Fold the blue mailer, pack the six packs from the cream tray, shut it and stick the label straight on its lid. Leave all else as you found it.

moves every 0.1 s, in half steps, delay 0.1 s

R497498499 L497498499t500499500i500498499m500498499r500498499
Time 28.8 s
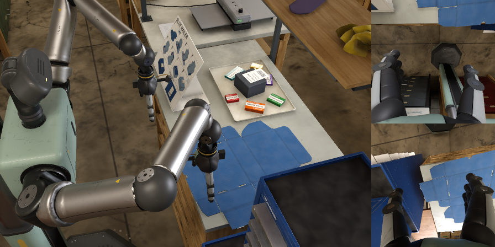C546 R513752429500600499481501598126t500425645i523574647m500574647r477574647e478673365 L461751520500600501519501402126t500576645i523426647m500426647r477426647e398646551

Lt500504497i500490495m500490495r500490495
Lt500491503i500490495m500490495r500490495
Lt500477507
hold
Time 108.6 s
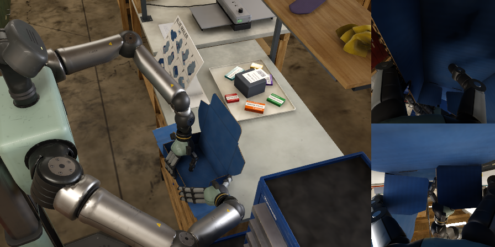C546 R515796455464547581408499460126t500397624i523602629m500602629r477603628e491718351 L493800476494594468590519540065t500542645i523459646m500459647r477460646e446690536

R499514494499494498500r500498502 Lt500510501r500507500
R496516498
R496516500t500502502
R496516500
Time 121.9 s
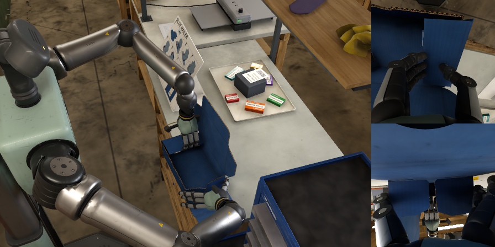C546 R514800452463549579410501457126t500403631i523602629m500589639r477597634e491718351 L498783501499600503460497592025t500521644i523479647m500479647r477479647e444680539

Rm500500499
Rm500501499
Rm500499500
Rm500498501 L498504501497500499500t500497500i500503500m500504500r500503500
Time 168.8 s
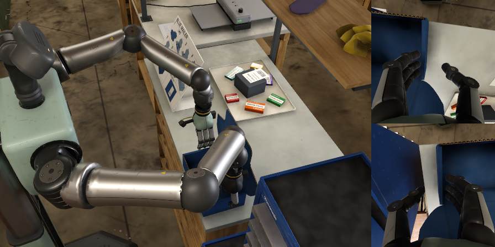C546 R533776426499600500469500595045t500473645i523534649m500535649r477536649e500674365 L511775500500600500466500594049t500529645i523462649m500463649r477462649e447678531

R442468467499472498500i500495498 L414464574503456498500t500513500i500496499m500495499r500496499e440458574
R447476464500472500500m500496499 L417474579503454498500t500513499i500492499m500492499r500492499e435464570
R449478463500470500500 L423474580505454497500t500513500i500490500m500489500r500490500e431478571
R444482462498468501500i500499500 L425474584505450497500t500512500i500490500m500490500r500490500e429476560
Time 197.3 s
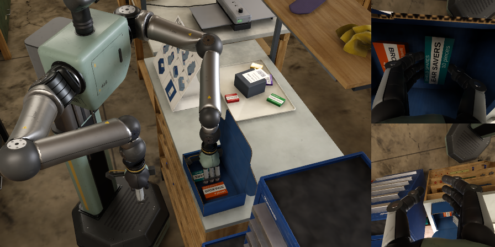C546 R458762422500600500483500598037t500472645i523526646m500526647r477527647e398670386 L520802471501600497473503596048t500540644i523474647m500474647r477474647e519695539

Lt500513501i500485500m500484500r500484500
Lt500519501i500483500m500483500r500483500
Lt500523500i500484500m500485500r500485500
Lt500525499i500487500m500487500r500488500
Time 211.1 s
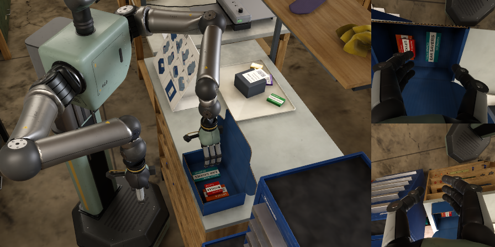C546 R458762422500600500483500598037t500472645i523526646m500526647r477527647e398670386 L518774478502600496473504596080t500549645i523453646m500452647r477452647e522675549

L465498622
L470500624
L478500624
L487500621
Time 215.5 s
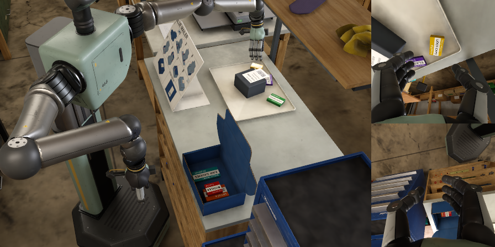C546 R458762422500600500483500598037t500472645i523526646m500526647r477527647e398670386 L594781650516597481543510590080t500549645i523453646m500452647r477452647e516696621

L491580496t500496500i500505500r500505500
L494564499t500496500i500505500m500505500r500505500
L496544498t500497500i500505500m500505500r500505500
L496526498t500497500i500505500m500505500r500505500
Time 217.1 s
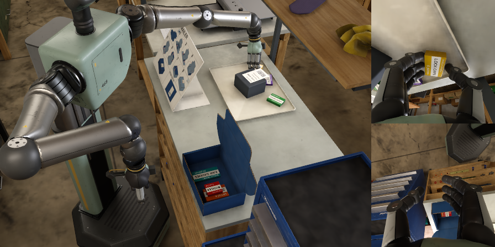C546 R458762422500600500483500598037t500472645i523526646m500526647r477527647e398670386 L594800650516597483544508589041t500534645i523475647m500476647r477475647e515710618

Li500505500m500506500r500505500
Lt500501500i500505500m500500499r500505500
Li500505500m500500499r500501500
Lt500494499i500502499m500504498r500502499
L496500498t500484497i500506498m500510498r500506498
L496496498t500474492i500510496m500514496r500511496
L496490498t500474492i500511496m500514496r500512496
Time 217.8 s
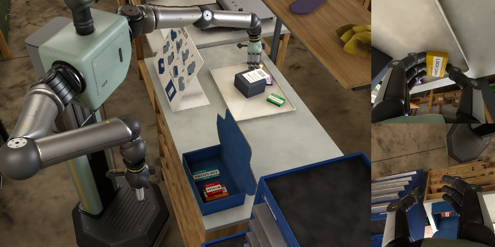C546 R458762422500600500483500598037t500472645i523526646m500526647r477527647e398670386 L593800650516597482544509589036t500533645i523479646m500480646r477479647e515710618

L497480499t500475492i500512496m500515495r500513496
L494466499t500478494i500511497m500514496r500511497
L494444499t500483496i500508498m500511497r500509498
L496430498
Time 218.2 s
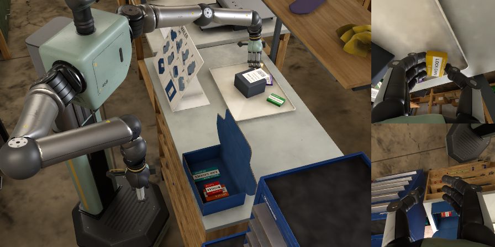C546 R459762422500600500483500598037t500472645i523526646m500526647r477527647e398670386 L593797650516597482544509589034t500531644i523480646m500480646r477480646e515707619

L496450498t500481495i500509497m500512496r500509497
Lt500482495i500508498m500511497
hold
L496498498
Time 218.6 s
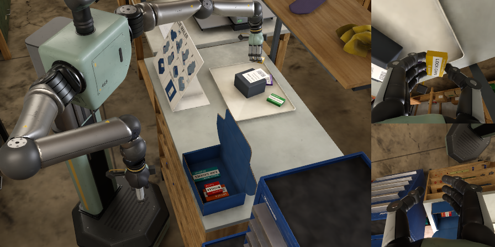C546 R458762422500600500483500598037t500472645i523526646m500526647r477527647e398670386 L593788650516597482544509589034t500532645i523480646m500480647r477480647e515700621

Lr500508497
hold
hold
hold
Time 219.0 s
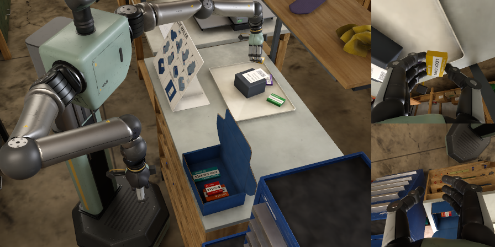C546 R458762422500600500483500598037t500472645i523526646m500526647r477527647e398670386 L593788650516597482544509589034t500532645i523479647m500480647r477480646e515700621

hold
L497496499
hold
L494496499
hold
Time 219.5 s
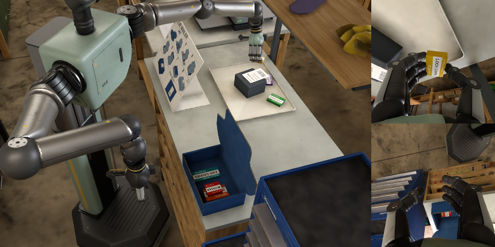C546 R458762422500600500483500598037t500472645i523526646m500526647r477527647e398670386 L594788650516597482544509589034t500532645i523479647m500480647r477480646e516700621

hold
L495450489
L493410476499498498500
L483424449499494498500t500481495i500509497m500512496r500509497
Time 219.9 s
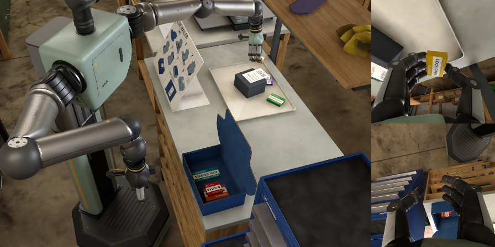C546 R459762422500600500483500598037t500472645i523526646m500526647r477527647e398670386 L593784649516597482544509589034t500532645i523479647m500480647r477480646e515697622

L473460425500490500500t500478493i500511496m500514495r500511496
L471478403501486502500t500480494i500509497m500513496r500509497
L469488385498484501500t500482495m500512496
L469494373498486501500t500479494i500509497m500513496r500510497
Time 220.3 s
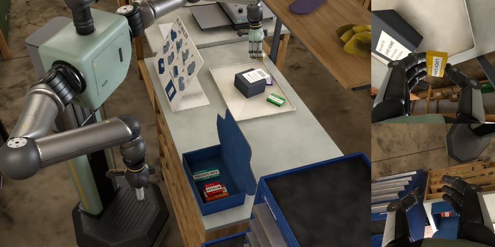C546 R458762422500600500483500598037t500472645i523526646m500526647r477527647e398670386 L589774635517597484537509592034t500532645i523480646m500480647r477480646e504688636

L466498373500486500500t500476493i500511497m500514496r500511497
L466498375498484501500t500475492i500511496m500515495r500512496
L464496377498484501500e510492489
L465496378498486501500e521490480
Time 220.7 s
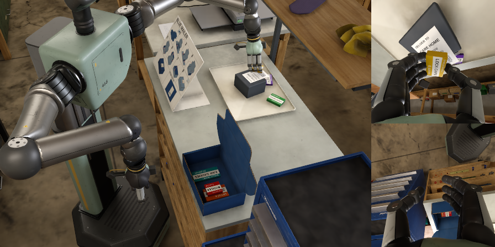C546 R459762422500600500483500598037t500472645i523526646m500526647r477527647e398670386 L583774607519597486526509596034t500531645i523480646m500480647r477480646e500689640

L463496375498484501500e530492468
L461500379498484501500e534496463
L460500381498484501500e537492456
L444498394498484501500
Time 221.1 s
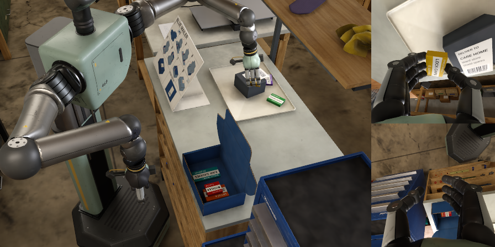C546 R458762422500600500483500598037t500472645i523526646m500526647r477527647e398670386 L576773581521597488515509598034t500531645i523480646m500480647r477480646e506687635

L425496408500484500500
L406498424500486500500
L395498433498486501500
L390498436498484501500
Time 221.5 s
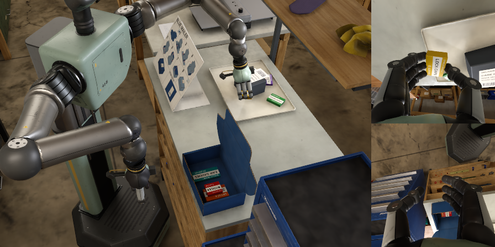C546 R458762422500600500483500598037t500472645i523526646m500526647r477527647e398670386 L562773560523597491503509600034t500531645i523480646m500480647r477480646e511686629

L389500434500484500500e530492453
L390500432501484502500e537468435
L390498432499484503500e540452417
L390498436499484503500e539452399
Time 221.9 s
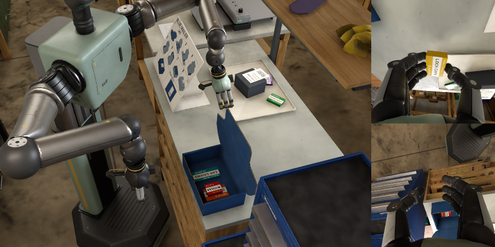C546 R458762422500600500483500598037t500472645i523526646m500526647r477527647e398670386 L538773545524597493492509599034t500531645i523480646m500480647r477480646e516683620

L388498435499484503500e535440370
L395500436501482502500e530448357
L407498428501482502500e516452342
L436500415501488502500e502464351
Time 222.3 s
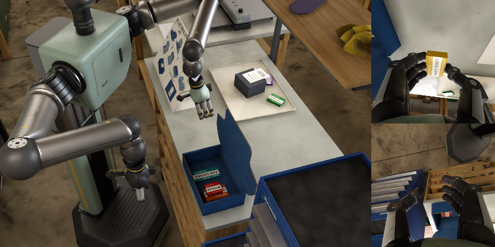C546 R458762422500600500483500598037t500472645i523526646m500526647r477527647e398670386 L516773531525597496480509598034t500531645i523480646m500480647r477480646e524672593

L473498399e494482375
L499498388t500476492m500516494r500511496e490500396
L515498383t500482495i500507498m500512496r500508498e487504410
L524500379t500483496e484512413
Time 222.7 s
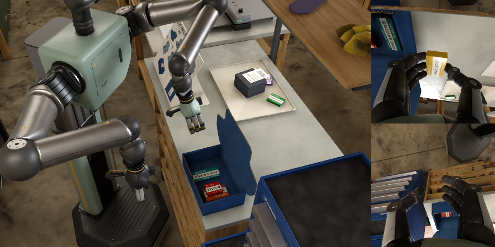C546 R458762422500600500483500598037t500472645i523526646m500526647r477527647e398670386 L509773509525597498475508596034t500531645i523480646m500480647r477480646e524667564

L530500381t500482495i500508498e479514417
L533498381t500479494i500509497m500514495r500510497e474516415
L535498382t500477493i500511497m500515495r500511497e470514420
L534498383t500475492m500516494r500512496e463518417
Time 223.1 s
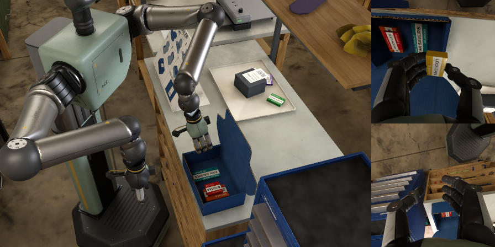C546 R458762422500600500483500598037t500472645i523526646m500526647r477527647e398670386 L515773483524597498474508596034t500531645i523480646m500480647r477480647e519669545

L535500385e456526412
L531512401497500499500e456532421
L524532424e463548436
L516554457
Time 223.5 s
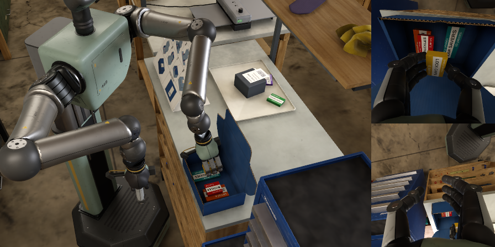C546 R458762422500600500483500598037t500472645i523526646m500526647r477527647e398669386 L523775458524597498474508596034t500531645i523480646m500480646r477480647e510674526

L508572486
L503572501
L499560506
L498534504t500476492r500511496
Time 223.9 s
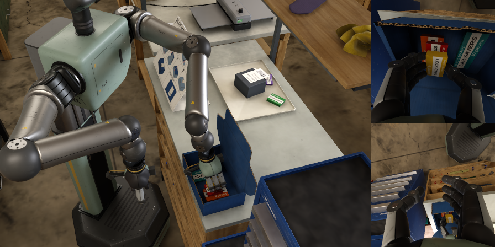C546 R458762422500600500483500598037t500472645i523526646m500526647r477527647e398670386 L525789452524597498474508596034t500531645i523480646m500480646r477480647e506686520

Lt500482496i500507498m500512496r500508498
L499504506t500481495i500508498m500513496r500508498
L500504504t500478493i500510497m500514495r500510497
Li500509497r500510497
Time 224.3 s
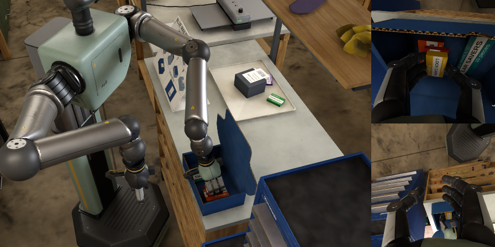C546 R458762422500600500483500598037t500472645i523526646m500526647r477527647e398670386 L525793452525597497475509596034t500532645i523480646m500480646r477480646e506689519

Lt500490498i500504499m500506498r500504499
Lt500501500i500499500m500500501r500499500
Lm500499500
Lt500501500i500499500r500499500
Li500499500m500499499r500499500
Lt500501500i500497501m500498500r500498500
Lt500505500i500492501m500493500r500494500
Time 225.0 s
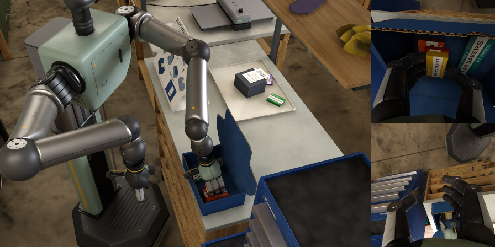C546 R458762422500600500483500598037t500472645i523526646m500526647r477527647e398670386 L525793452524597497475509596039t500534645i523479646m500478646r477478647e506689520

Lt500510500i500483501m500487500r500487500
Lt500512500i500479501m500485500r500485500
Lt500512500i500476500m500485500r500485500
Lt500512500i500486499m500486500r500486500
